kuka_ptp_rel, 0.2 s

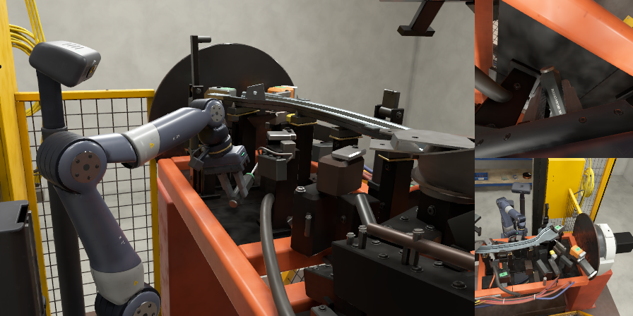R joints -28 -11 88 -10 83 -17, 353 110 87, 37 0 -93, -65 72 -26, 30. Torso joints 408. Camera -7 -813 480, 35 89 -29, 93 -36 2

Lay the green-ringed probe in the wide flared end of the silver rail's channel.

PTP_REL {A1 -1.54, A2 0.30, A3 -2.46, A4 0.82, A5 0.98, A6 8.41}
GRIP(0.0)
